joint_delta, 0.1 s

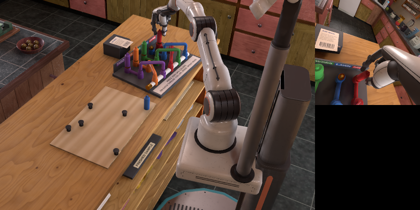R joints 66 61 42 5 50 -44, 470 -755 120, 0 0 -100, 71 -71 0, 1, tips 4 50 176, 41 81 178, 9 63 99, -14 59 88, -31 57 79. Torso joints 575. Base. Camera 84 1125 1234, 15 -74 -65, -97 -23 5

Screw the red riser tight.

R500500500500500500499t508506500i495493498m500500499r500500500l500500500 B500500500
